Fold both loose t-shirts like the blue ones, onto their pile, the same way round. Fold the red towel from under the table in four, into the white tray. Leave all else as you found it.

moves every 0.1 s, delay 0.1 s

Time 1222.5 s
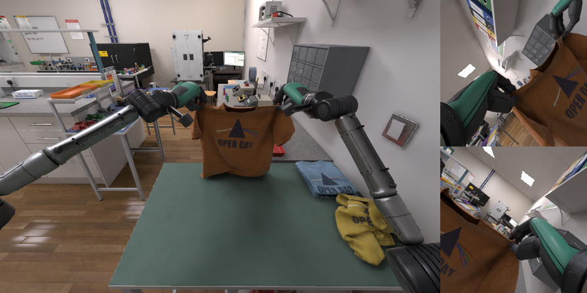C531 R553548398483570569483429568000t515545622i523557626m505555625r488550622l472552609e589579282 L486548398524567570452571448000t517454621i520440626m505443625r488447621l472445609e409553289 E500530

R498512484 L499512484498500498500
R499512484 L499512484498500498500
R499512484 L498511484498500498500
R498512484 L498511484498500498500
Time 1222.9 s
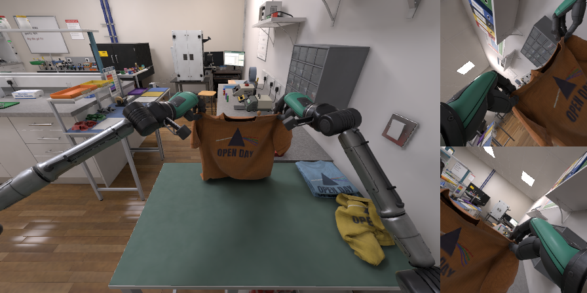C531 R553554391483571569483429568000t515545622i523557626m505555625r488550622l472552609e591585276 L485554391526569568454571446000t517454621i520440626m505443625r488447621l472445609e405558285 E500530

R498512484 L499512484498500498500
R499512484 L499512484499500498500
R499512484 L499513484499500498500
R499513484 L498513485498499498500
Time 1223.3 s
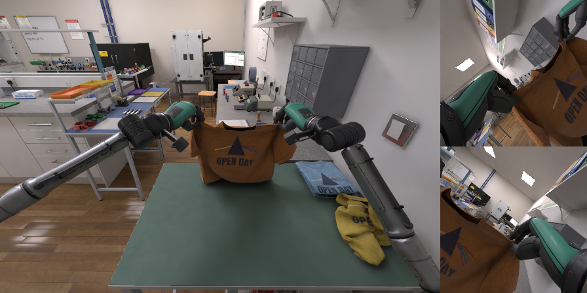C531 R552559384483571569483429568000t515545622i523557626m505555625r488550622l472552609e593589269 L484559384528569566456571445000t517454621i520440626m505443625r488447621l472445609e402562280 E500530

R499514485 L499514485
R499514485 L499514485499499499500
R499514485 L499515485499499499500
R499515485 L499514485499499498500
